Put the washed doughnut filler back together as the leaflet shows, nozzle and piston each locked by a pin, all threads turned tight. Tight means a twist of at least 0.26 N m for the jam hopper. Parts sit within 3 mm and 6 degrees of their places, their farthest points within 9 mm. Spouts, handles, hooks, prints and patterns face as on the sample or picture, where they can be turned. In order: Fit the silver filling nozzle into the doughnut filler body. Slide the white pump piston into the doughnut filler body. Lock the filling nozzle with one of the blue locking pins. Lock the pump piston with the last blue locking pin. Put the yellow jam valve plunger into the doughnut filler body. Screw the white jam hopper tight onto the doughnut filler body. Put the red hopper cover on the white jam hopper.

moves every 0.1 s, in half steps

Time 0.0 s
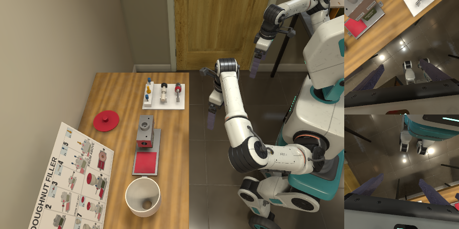C553 R595698463500600500448500414128e656645506 L542705400500600500552500586128e549649326

hold
R500496500 L500496500
R500486500e500486500 L500486500e500486500
R500470500e500468500 L500470500e500470500
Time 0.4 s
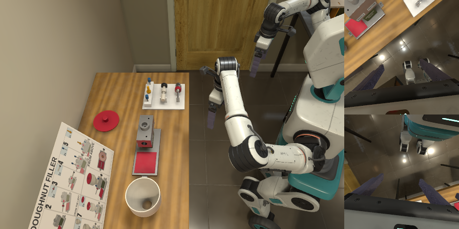C553 R595696463500600500448500414128e656644506 L542703400500600500552500586128e549648326

R500458500e500458500 L500458500e500458500
R500450500e499456499 L500450500e501456501
R500452500e499458499 L500452500e501456501
R500458500e500458500 L500458500e500458500
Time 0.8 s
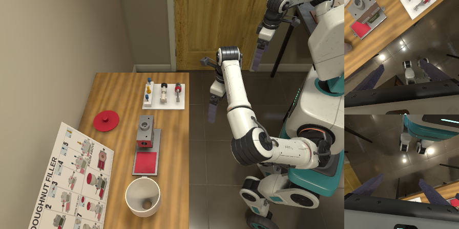C553 R595685463500600500448500414128e656634505 L542692400500600500552500586128e549639326

R500458500e500458500 L500458500e500458500
R500460500e500458500 L500460500e500460500
R500458500e500460500 L500458500e500460500
R500460500e500460500 L500460500e500460500
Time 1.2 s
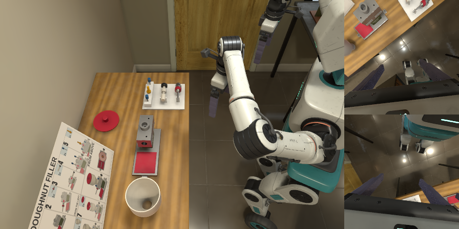C553 R595676464500600500448500414128e656625505 L542683400500600500552500586128e549630326

R500462500e500460500 L500462500e500460500
R500462500e500460500 L500462500e500460500
R500464500e500462500 L500464500e499462499
R500474500e500466503 L500474500e497466497
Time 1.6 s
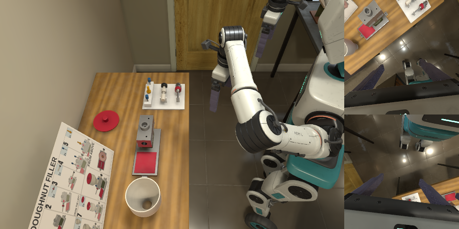C553 R595668463500600500448500414128e656616505 L542675400500600500552500586128e549621326

hold
hold
hold
hold
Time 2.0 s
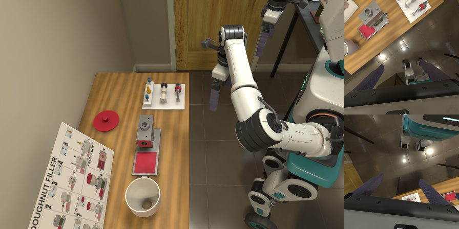C553 R595667464500600500448500414128e656614506 L542675400500600500552500586128e548619326

hold
B500500501
B501500508
B503500520
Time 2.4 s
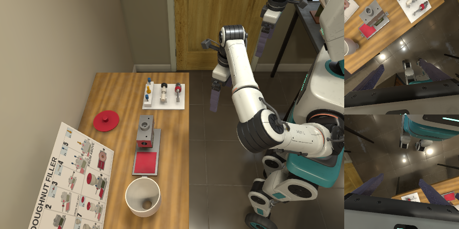C553 R594667463500600500450500413128e654614506 L542674399500600500550500587128e549619325

R499500499 L499500499 B505500535
B506500548
L499500496 B508501559
R499498499 B509501566
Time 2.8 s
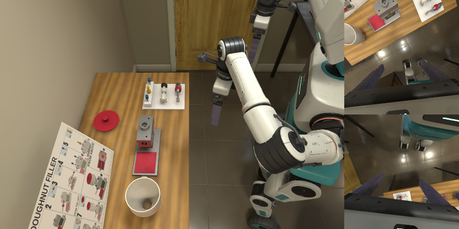C553 R580667454500600500464500407128e636614506 L539674382500600500536500593128e556619313

B509501571
R499500499 B509500573
B509500571
B509500566
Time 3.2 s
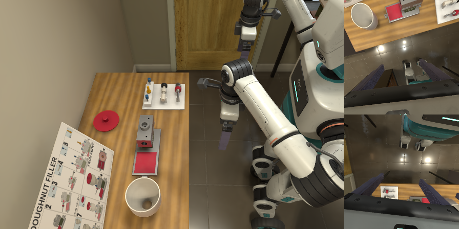C553 R564667438500600500485500401128e607614502 L540674360500600500515500599128e572619295

B508501558
R501500501 B506501547
B505500535
B503500521
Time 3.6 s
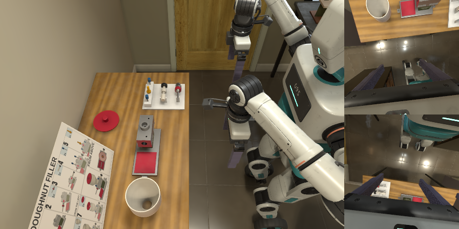C553 R556667428500600500498500400128e588614495 L542674346500600500502500600128e584619286

L498500504 B502500507
R500500503 L498500504 B508500501
B520500501
B534500503
